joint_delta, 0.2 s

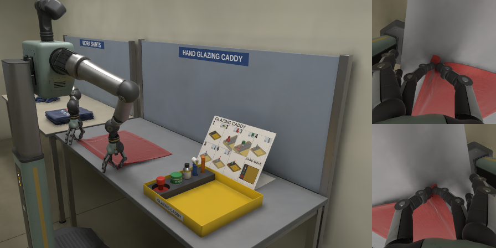R joints 57 64 -115 124 -42 -43 -27, 264 -285 26, 7 -1 -100, -94 34 -7, 0, tips 0 -13 144, 23 78 145, 0 3 146, -23 78 145. L joints 64 61 -123 124 -41 -42 -27, 257 271 25, 5 -1 -100, 96 26 5, 0, tips 0 13 145, 23 -78 145, 0 -4 147, -23 -78 145. Torso joints 900. Base. Camera -455 -1750 772, 61 74 -30, 77 -63 1

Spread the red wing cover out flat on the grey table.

R481505519496496499622500t500524487i500501500m500464472r500500500 L500500500500499500501500t500473485i500499500m500538471r500500500 B500500500
